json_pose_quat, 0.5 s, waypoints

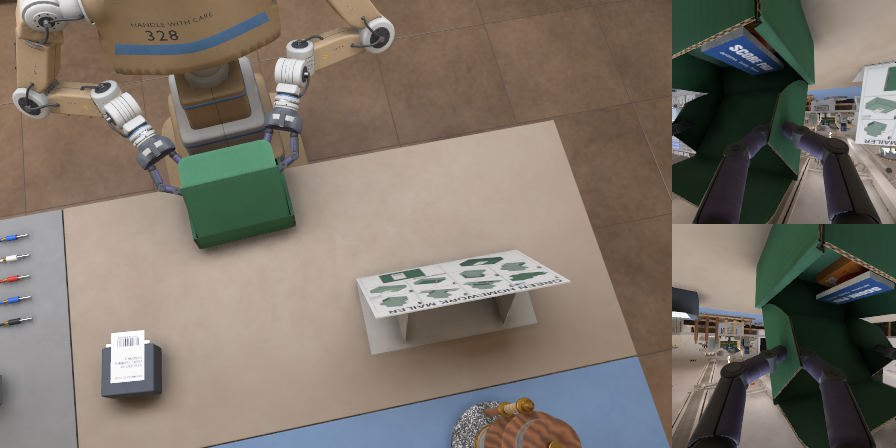R 399 -110 153, 84 39 -37, -41 91 1, 0, tips 0 -4 144, 0 9 147. L 399 112 153, 84 -40 -37, 42 91 -2, 0, tips 0 5 144, 0 -8 148. Base. Camera 1034 74 1545, -31 10 -94, 26 96 1
{"right": {"position": [0.399, -0.110, 0.153], "rotation": [0.548, -0.173, 0.809, 0.123], "gripper": 0.000, "thumb": [0.000, -0.004, 0.144], "index": [0.000, 0.009, 0.147]}, "left": {"position": [0.399, 0.112, 0.153], "rotation": [0.547, 0.173, 0.809, -0.127], "gripper": 0.000, "thumb": [0.000, 0.005, 0.144], "index": [0.000, -0.008, 0.148]}, "base": [0.000, 0.000, 0.000]}

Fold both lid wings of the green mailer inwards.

{"right": {"position": [0.381, -0.112, 0.113], "rotation": [0.543, -0.199, 0.805, 0.135], "thumb": [0.000, 0.012, 0.136], "index": [0.000, -0.022, 0.127]}, "left": {"position": [0.381, 0.113, 0.114], "rotation": [0.543, 0.200, 0.804, -0.138], "thumb": [0.000, -0.011, 0.136], "index": [0.000, 0.024, 0.126]}}
